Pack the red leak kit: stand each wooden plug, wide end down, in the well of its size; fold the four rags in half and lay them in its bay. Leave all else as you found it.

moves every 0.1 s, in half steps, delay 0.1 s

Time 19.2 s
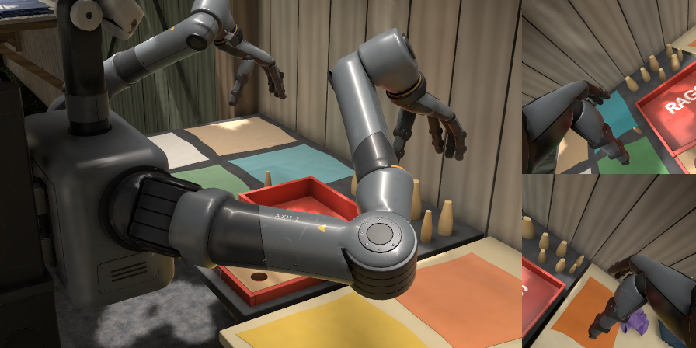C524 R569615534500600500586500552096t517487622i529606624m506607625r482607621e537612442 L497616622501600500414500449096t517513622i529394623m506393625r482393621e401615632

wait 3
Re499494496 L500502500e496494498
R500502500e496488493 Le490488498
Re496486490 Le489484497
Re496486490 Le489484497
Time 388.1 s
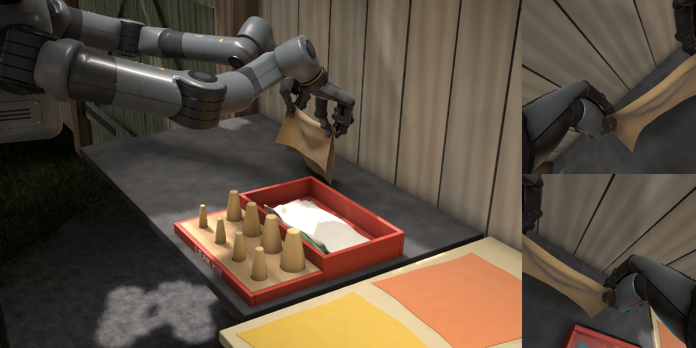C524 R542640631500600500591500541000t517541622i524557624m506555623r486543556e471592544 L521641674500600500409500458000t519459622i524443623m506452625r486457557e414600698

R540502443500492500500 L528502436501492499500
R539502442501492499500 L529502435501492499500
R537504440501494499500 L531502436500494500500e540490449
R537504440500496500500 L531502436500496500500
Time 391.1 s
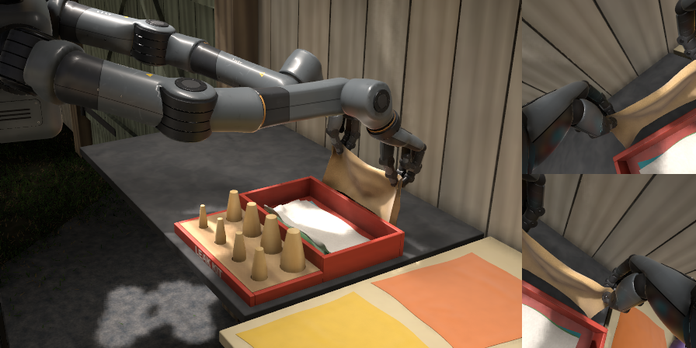C524 R569645577500600500587500550000t517541622i524557624m506555623r486543556e469590523 L544646617500600500414500449000t519459622i524443623m506452625r486457557e439589641

hold
hold
hold
R499500499 L499500499
R494502497 L496500498
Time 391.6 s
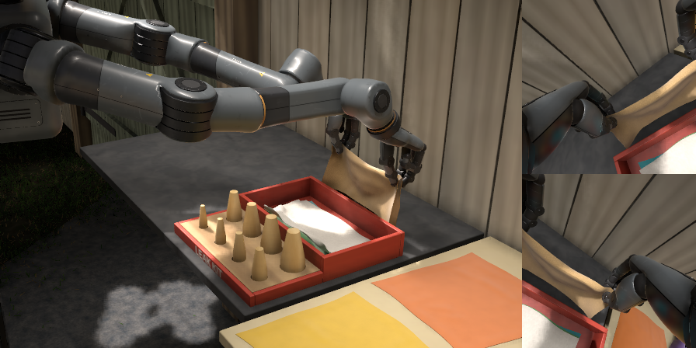C524 R569645577500600500587500550000t517541622i524557624m506555623r486543556e469590523 L544646617500600500414500449000t519459622i524443623m506452625r486457557e439589641

R492504494 L492502497e504498519
R488504492 L489506494e502494523
R485506492 L485508490
R481508488 L479510489
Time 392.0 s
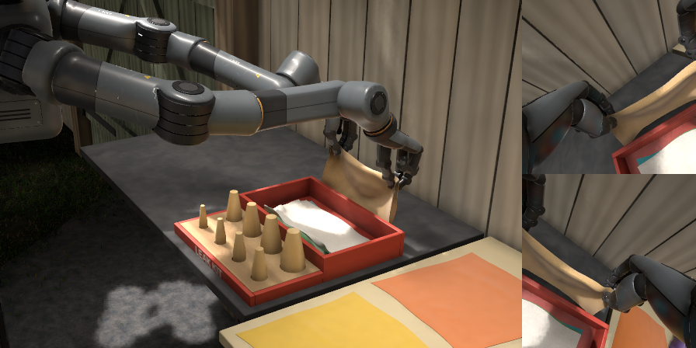C524 R567646576500600500587500550000t517541622i524557624m506555623r486543556e468591521 L542647616500600500414500449000t519459622i524443623m506452625r486457557e439589644

R476512486 L475514488
R474514484 L474516486
R472516485499498501500 L472518485500500503500
R474516484 L474518484
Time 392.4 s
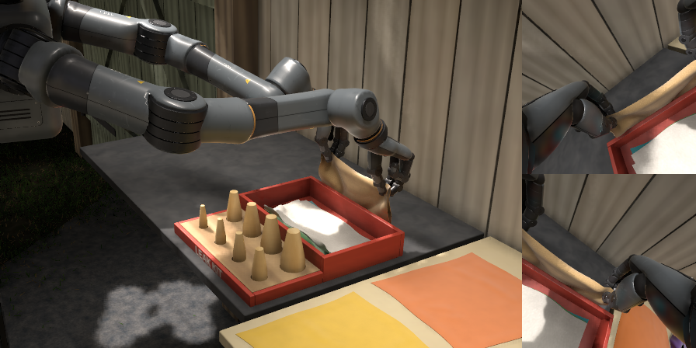C524 R562649572500600500587500550000t517541622i524557624m506555623r486543556e465592514 L537650613500600500414500449000t519459622i524443623m506452625r486457557e439591650

R475518485500500503500 L475520485
R475520485 L475520488499500501500
R475518485499500501500 L475520485
R474520486 L475520485498500504500
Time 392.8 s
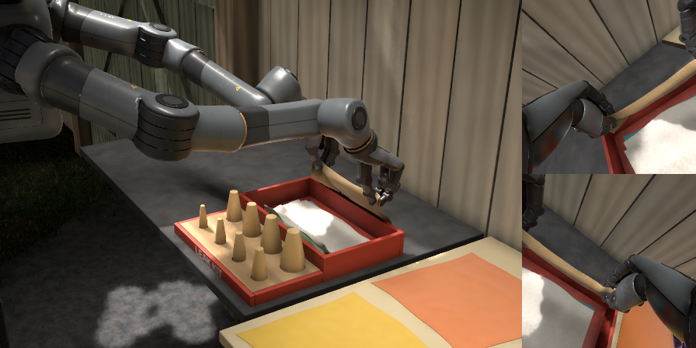C524 R558653569499600500586501550000t517541622i524557624m506555623r486543556e462593509 L532653610499600499414499449000t519459622i524443623m506452625r486457557e438594653

R475520485500500503500 L475520485
R475520485500500503500 L475520485
R475518485498500504500 L475520488499500501500e498506510
R475520488 L475520488498500504500
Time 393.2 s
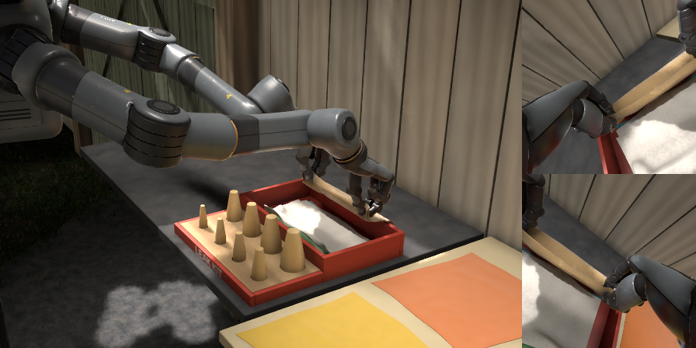C524 R551658566497600499586503550000t517541622i524557624m506555623r486543556e459594504 L526658606498600498414497449000t519459622i524443623m506452625r486457557e437597654

R475520488497500503500 L476520486498500504500
R475520485497500503500e489494483 L475520482498500504500
R475518485498500504500 L475520485498500504500
R474518484498500504500 L474518486497500503500
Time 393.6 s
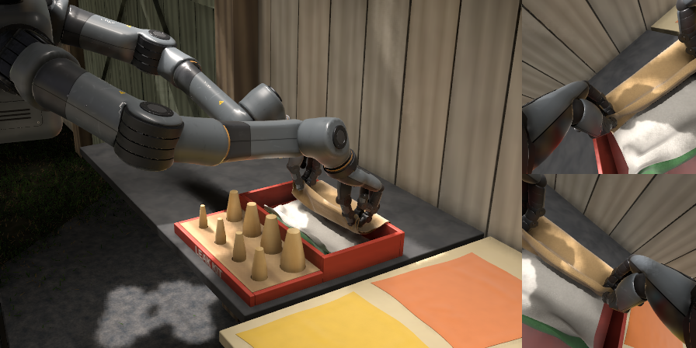C524 R546662563495600497586505550000t517541622i524557624m506555623r486543556e456593500 L520663603495600497414494449000t519459622i524443623m506452625r486457557e436598655

R474516486498500504500 L474516486497500503500
R474514486498500504500 L474516484498500504500
R476512486498500504500 L475514485498500504500
R478512488 L479512487
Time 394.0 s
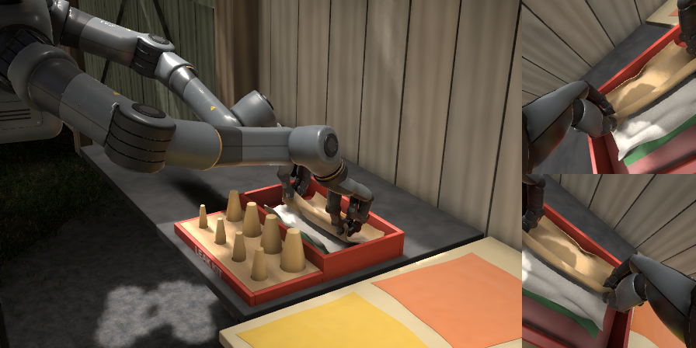C524 R540666559492600496586509550000t517541622i524557624m506555623r486543556e453593497 L515666600492600496414491449000t519459622i524443623m506452625r486457557e435601656

R482508489499500501500 L483510491499500501500
R486508494 L488508492
R493504496499500501500 L490504495499500501500
R494502497 L494502497
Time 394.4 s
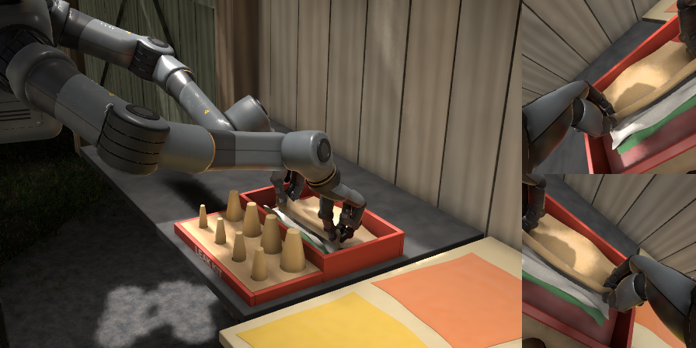C524 R537667557491600495586510550000t517541622i524557624m506555623r486543556e451592494 L511668598491599495414490449000t519459622i524443623m506452625r486457557e434603657

hold
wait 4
R499500499 L499500499
R496502498499500501500 L494502497
R493504496 L490504495500500503500
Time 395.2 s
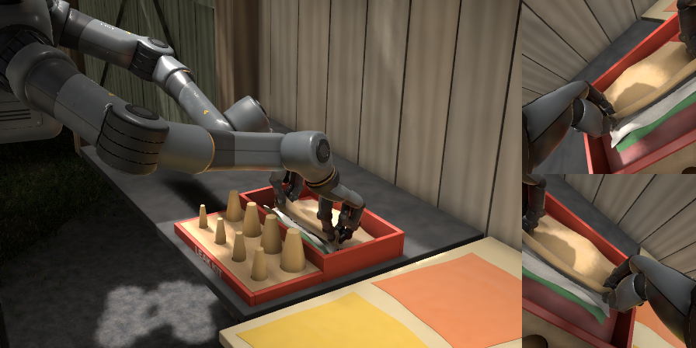C524 R536668557491599495586510550000t517541622i524557624m506555623r486543556e451592494 L511668598491599494414489449000t519459622i524443623m506452625r486457557e434603657

R489506494499500501500 L490506495
R488508492498500504500 L489508494497500503500e501498501
R489506494 L489508494497500503500
R492504497499500501500 L492504497
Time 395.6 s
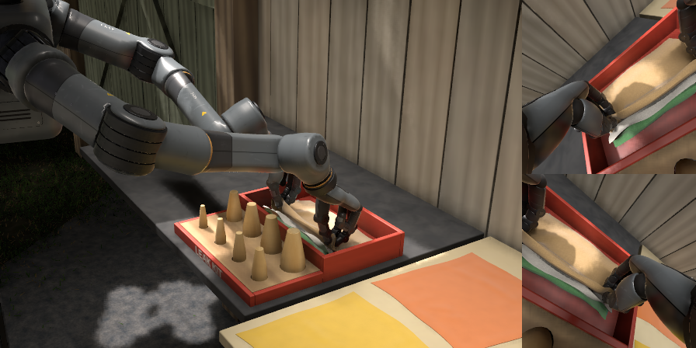C524 R534669556489599494586513550000t517541622i524557624m506555623r486543556e450592493 L509670597489599493415487449000t519459622i524443623m506452625r486457557e434604657

R494502497499500501500 L493502496500500503500
hold
hold
hold
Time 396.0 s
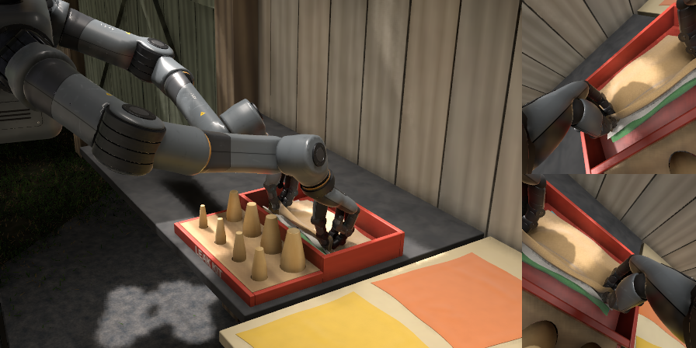C524 R533670555488599493586514550000t517541622i524557624m506555623r486543556e450592493 L507670596488599493415486450000t519459622i524443623m506452625r486457557e434604656

R499500501t501511496i499493498m500496498r500500501 Lt499489496i500502499m500507495r500500501
Rt501501499i500500499m500502500r500499505 Lt498499499i500498500m500497498r500501504
Rt500490501i501507500m500509501r500497507 Lt498510501i501493501m500486500r500500506
Rt500486502i501510500m500510501r500499506 Lt497515502i501492502m500483500r500502508
Rt499486502i501509501m500509501r500500506 Lt497516502m500485500r500502507
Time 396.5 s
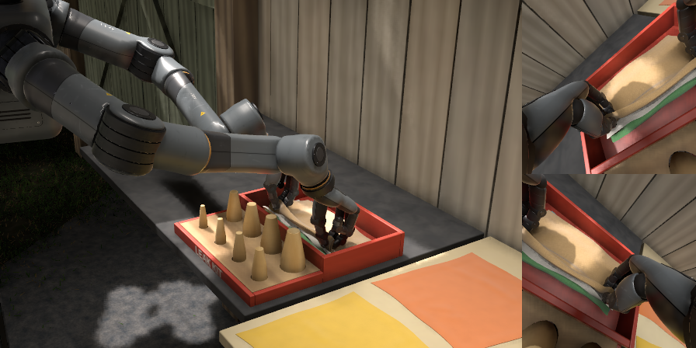C524 R533670555488599493586514550002t517540622i525558624m506558624r487541561e450592493 L507670596488599493415486450000t519459622i525440623m506447624r487458560e434604656

Rt500493501m500504501r500500504 Lt499508501m500493500
Ri500501500m500501500 Lt500502500i500499500m500498500
hold
hold
hold
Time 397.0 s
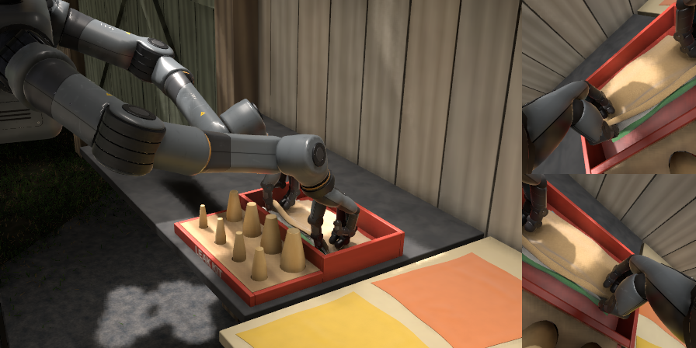C524 R533670555488599493586514550023t517527624i525566624m506566624r487540567e450592493 L507670596488599493415486450023t517473624i525434625m506433624r487460567e434604656

R499498499 L497498500
R496496498 L496498498
R493494496 L493496496
R489490494 L489492494
R488486492 L489486494
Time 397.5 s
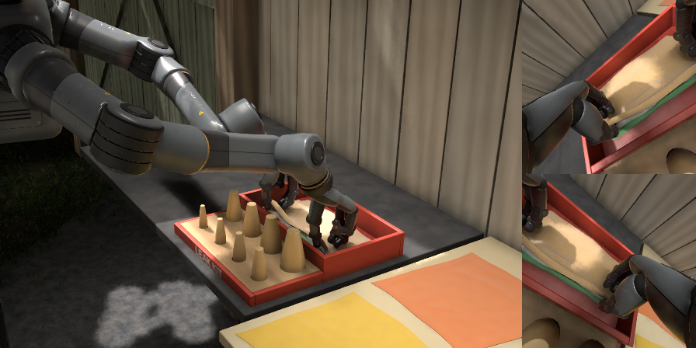C524 R532669554488599493586514550023t517527624i525566624m506566624r487540567e449591492 L506669595488599493415486450023t517473624i525434625m506433624r487460567e434604657

R489484494 L489482494
R493478496 L492476497
R496470498 L496468498
R504456502 L506458503
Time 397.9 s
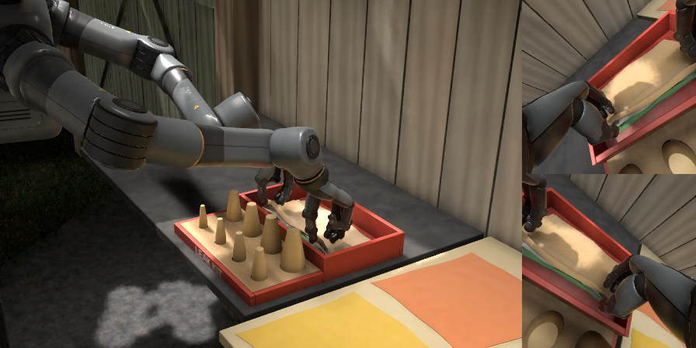C524 R530665553488599493586514550023t517527624i525566624m506566624r487540567e448588490 L504665594488599493415486449023t517473624i525434625m506433624r487460567e434603658

R515444510 L515446508
R519442512 L518442511
R517450509 L515450510
R510464507 L511464506e505478506
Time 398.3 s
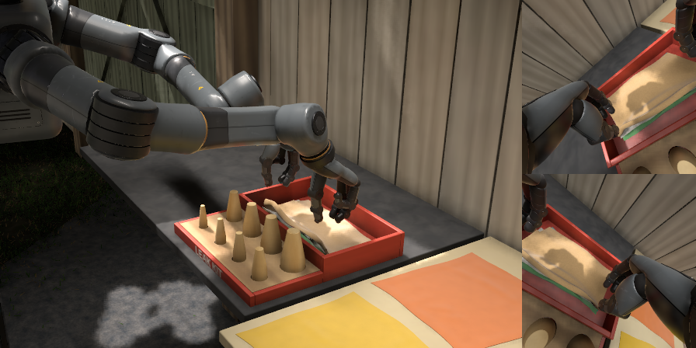C524 R533653555488599493586514550023t517527624i525566624m506566624r487540567e449585490 L507654596488599493415486450023t517473624i525434625m506433624r487460567e435599659

R503484503
hold
hold
hold
hold
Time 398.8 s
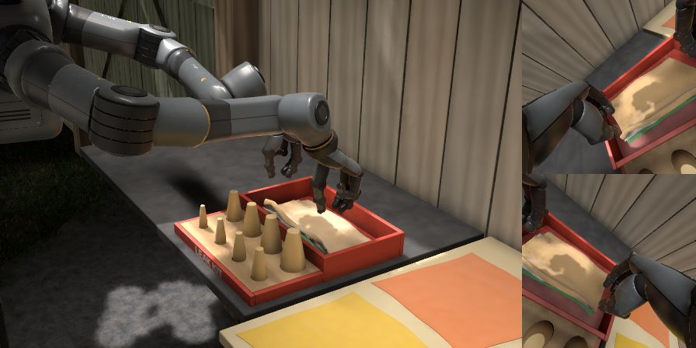C524 R534650555488599493586514550023t517527624i525566624m506566624r487540567e449584490 L508651596488599493415486450023t517473624i525434625m506433624r487460567e436596660

L499500501500504500500
L500502500500508500500
L500504500499514499500
L500504500500520497500
L501506501501526499500
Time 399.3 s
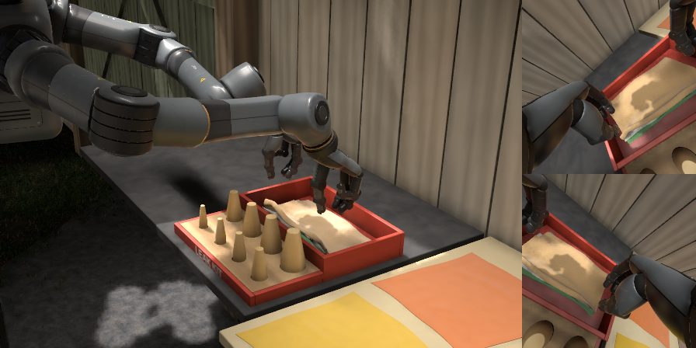C524 R534650555488599493586514550023t517527624i525566624m506566624r487540567e449584490 L508651596488599494412486455023t517473624i525434625m506433624r487460567e436596661

L501508501501532499500
L501510501500534497500
L501508501500532497500
L500508500500532497500
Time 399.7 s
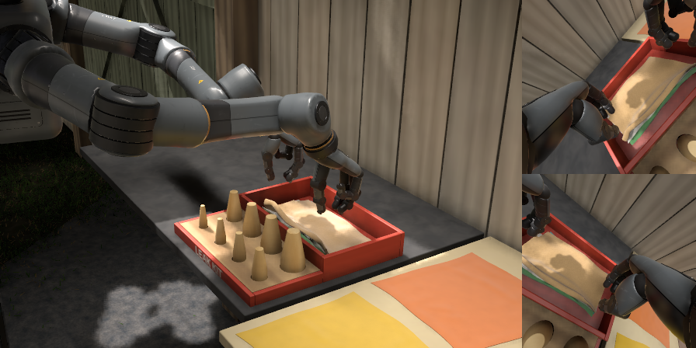C524 R534650555488599493586514550023t517527624i525566624m506566624r487540567e449584490 L509653596489599497404489475023t517473624i525434625m506433624r487460567e435597665

L500508500500532497500e495494521
L500510500500534497500e495492521
R500500500 L503508500500532497500
L501510501499532499500
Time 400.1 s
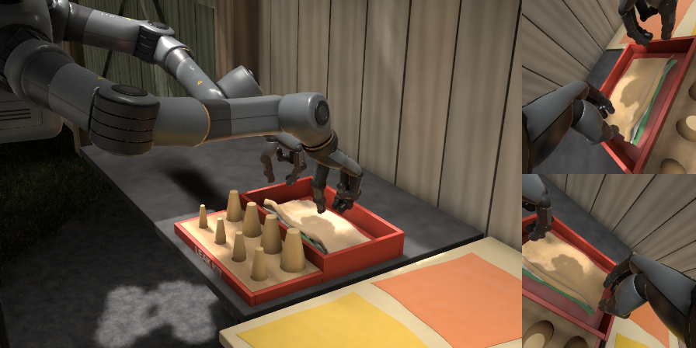C524 R534650556488599493586514550023t517527624i525566624m506566624r487540567e449583490 L509655597491600500400491500023t517473624i525434625m506433624r487460567e434596670

L501510501499532499500
L500510500497534497500
L500510500499534496500
L501512501499532496500
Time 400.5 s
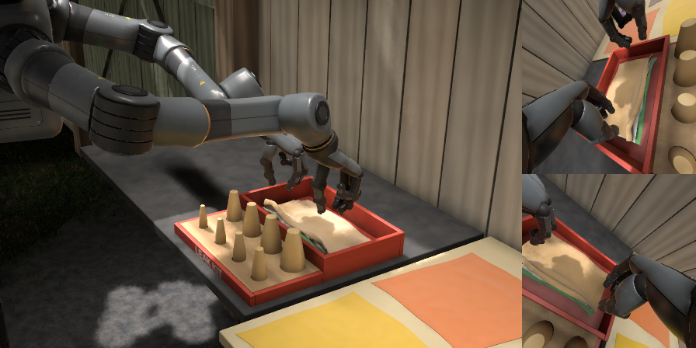C524 R534650556488599493586514550023t517527624i525566624m506566624r487540567e449583490 L509657596493600501403493524023t517473624i525434625m506433624r487460567e432596673

L500514500497532497500
L500516500497532497500
L500516500497532497500e500494508
L500516500497528497500e500494506
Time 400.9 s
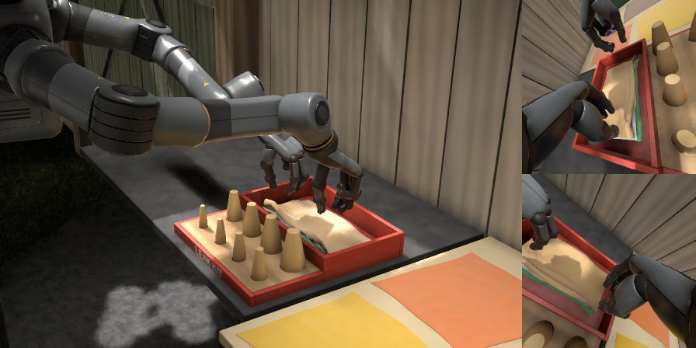C524 R534650556488599493586514550023t517527624i525566624m506566624r487540567e449583490 L509660596497600502412497547023t517473624i525434625m506433624r487460567e431596676

L500514500497522497500e498498504
L499512499497516497500
L499510499499510499500
L496512498
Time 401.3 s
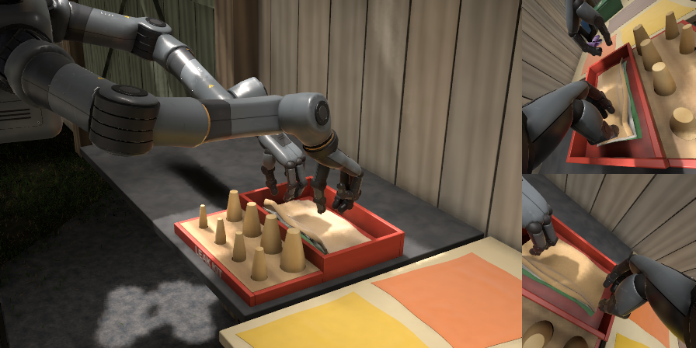C524 R534650556488599493586514550023t517527624i525566624m506566624r487540567e449583490 L509663596500600500422500562023t517473624i525434625m506433624r487460567e431595677

L492518497
L490520495
L489518494
L489516494
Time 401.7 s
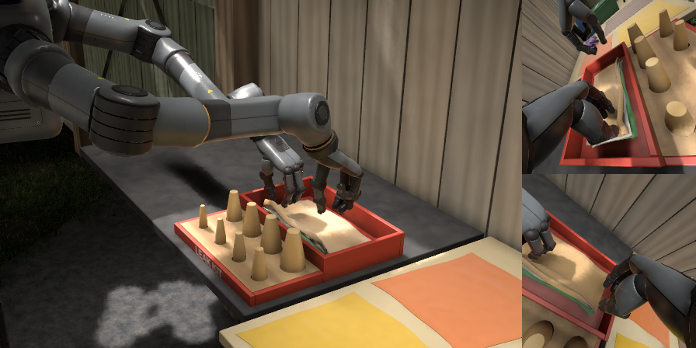C524 R534650556488599493586514550023t517527624i525566624m506566624r487540567e449583490 L508666595500600500423500563023t517473624i525434625m506433624r487460567e431597677

L490514493
L492512494
L492510494
L493508496
